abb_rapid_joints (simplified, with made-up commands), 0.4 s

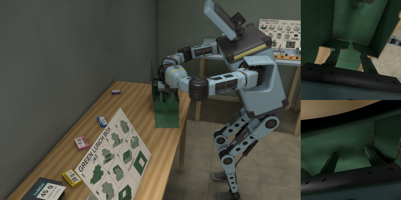R joints 99 16 -85 82 74 -88 64, 531 -49 15, 1 0 -100, 2 -100 0, 74. L joints 112 28 -90 95 87 -88 -22, 516 112 92, 1 0 -100, -100 -2 -1, 56. Torso joints 415. Base. Camera 550 1523 904, 4 -87 -50, -100 -4 -2
T_ROB_R: MoveAbsJ [99.5,16.1,-84.8,81.8,74.0,-88.2,64.3], v10, fine, tool0;
T_ROB_R: g_MoveTo 74.2;
T_ROB_L: MoveAbsJ [112.4,28.0,-90.4,94.6,86.7,-88.3,-22.4], v10, fine, tool0;
T_ROB_L: g_MoveTo 56.2;
Set_torso [415.2];
Set_base [0.0,0.0,0.0];

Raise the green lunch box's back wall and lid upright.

T_ROB_R: MoveAbsJ [98.3,15.7,-85.5,80.4,73.4,-86.8,63.6], v30, fine, tool0;
T_ROB_L: MoveAbsJ [110.9,27.4,-91.2,93.0,85.7,-87.2,-23.3], v40, fine, tool0;
T_ROB_L: g_MoveTo 43.7;
Set_torso [413.9];
Set_base [-0.1,0.0,0.0];
